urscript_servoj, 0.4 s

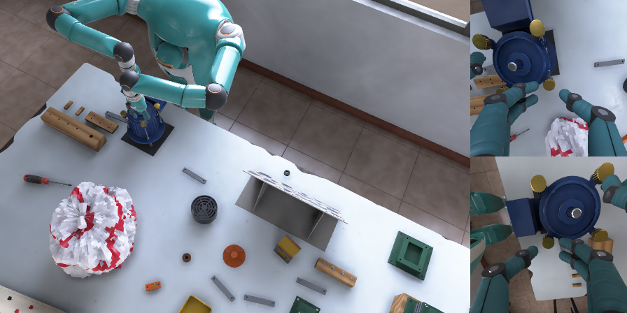R joints 106 49 -74 121 -78 88 -80, 345 -51 237, 0 -1 -100, 100 -9 0, 32, tips 0 -25 145, 12 24 147, -12 24 147. L joints 103 45 -72 99 -81 91 153, 444 48 242, 0 -1 -100, 24 97 -1, 32, tips 0 25 145, 12 -23 146, -12 -24 146. Torso joints 468. Base. Camera 1022 740 1529, -42 -19 -89, -48 88 4
servoj([1.8432, 0.8520, -1.2841, 2.1042, -1.3692, 1.5283, -1.4011]) # right
rq_move(191) # right
set_thumb([0.000, -0.025, 0.145]) # right
set_index([0.012, 0.024, 0.147]) # right
set_middle([-0.012, 0.024, 0.147]) # right
servoj([1.7945, 0.7886, -1.2495, 1.7359, -1.4156, 1.5959, 2.6632]) # left
rq_move(191) # left
set_thumb([0.000, 0.025, 0.145]) # left
set_index([0.012, -0.023, 0.146]) # left
set_middle([-0.012, -0.024, 0.146]) # left
set_torso([0.468])
set_base([0.000, 0.000, 0.0000])

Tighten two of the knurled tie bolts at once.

servoj([1.8076, 0.8369, -1.2344, 2.1015, -1.3819, 1.5729, -2.1751]) # right
set_middle([-0.012, 0.023, 0.147]) # right
servoj([1.8075, 0.7948, -1.2690, 1.7393, -1.4058, 1.5790, 2.6577]) # left
rq_move(190) # left
